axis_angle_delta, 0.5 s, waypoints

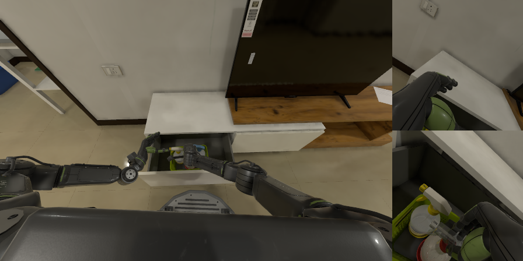R 448 73 335, 0 2 -100, 99 13 1, 14, tips 17 25 124, 22 54 126, 3 53 124, -12 51 121, -28 50 110. L 426 192 539, 54 -77 -34, -82 -57 0, 96, tips 15 10 123, 21 -104 125, 4 -105 125, -12 -105 122, -28 -103 103. Base. Camera 90 5 1138, 57 2 -82, 4 -100 0

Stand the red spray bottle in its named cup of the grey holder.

right position: 0.3 -1.2 -1.0; rotation: -0.43 0.02 0.90 2.4; gripper: 0.0; thumb: 0.1 2.7 -0.9; index: -0.2 -1.4 -0.6; middle: 0.0 -0.5 -0.2; ring: 0.0 -0.1 0.0; little: 0.0 0.0 0.0
left position: 0.0 0.0 0.0; rotation: 0.09 1.00 0.03 0.1; thumb: 0.0 0.0 0.0; index: 0.1 -0.1 0.0; middle: 0.0 0.0 0.0; ring: 0.0 0.0 0.0; little: 0.0 0.0 0.0
base: 0.0 0.0 0.0
